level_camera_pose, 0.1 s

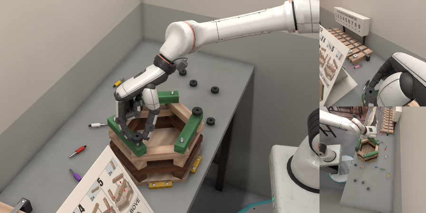R -63 772 778, 2 91 -42, -100 0 -3, 12, tips 21 42 176, 22 88 178, 9 64 89, -14 60 80, -31 60 72. Base. Camera 969, 0 65 76, 100 0 0
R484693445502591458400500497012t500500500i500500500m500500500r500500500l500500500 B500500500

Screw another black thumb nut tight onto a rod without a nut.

R484694445502591458400501497000t501516496i502485495r499500501l501500500
